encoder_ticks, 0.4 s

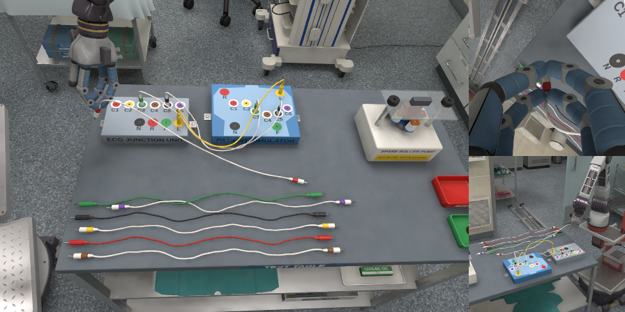R joints -14 14 121 -16 67 -3, 629 25 173, -28 -33 -90, 83 38 -40, 0, tips 18 -6 146, 18 5 146, -18 8 147, -18 -9 147. Torso joints 417. Base. Camera 705 -570 767, 25 49 -84, 93 -35 8
1883,2207,3430,1866,2806,2011,0,18,-6,146,18,5,146,-18,8,147,-18,-9,147,417,0,0,2048

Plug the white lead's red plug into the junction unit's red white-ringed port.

1786,2171,3457,1813,2720,2270,0,18,3,142,18,-8,140,-18,-6,140,-18,6,140,417,0,0,2048
